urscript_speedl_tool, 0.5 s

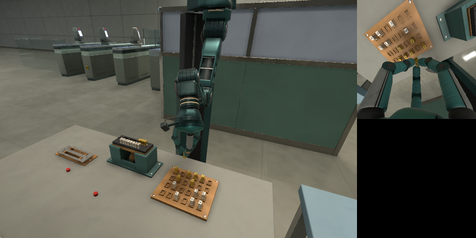R 32 363 504, -4 100 1, -10 -2 100, 9, tips 0 -13 152, 11 7 153, -11 6 153. Base. Camera 486, 1 43 90, 100 -2 0

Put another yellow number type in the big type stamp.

speedl(in_tool([0.188, 0.108, -0.052, 0.02, -0.04, 0.00]), a=5)
rq_move(255)
set_thumb([0.000, 0.000, 0.000])
set_index([0.000, 0.000, 0.000])
set_middle([0.000, 0.000, 0.000])
set_base([0.000, 0.000, 0.000])
